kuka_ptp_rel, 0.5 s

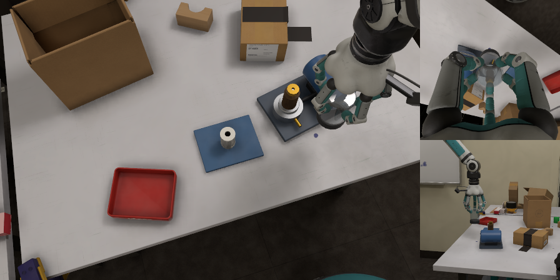R joints 4 39 100 0 41 -62, 608 -38 193, 0 0 -100, 52 85 0, 50, tips 0 -31 146, 29 -10 145, 20 26 146, -21 28 146, -32 -11 146. Torso joints 746. Camera 386 280 791, 38 -10 -92, -39 -92 -6

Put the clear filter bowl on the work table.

PTP_REL {A1 1.91, A2 6.54, A3 4.80, A4 -0.07, A5 -11.59, A6 49.71}
GRIP(35.1)
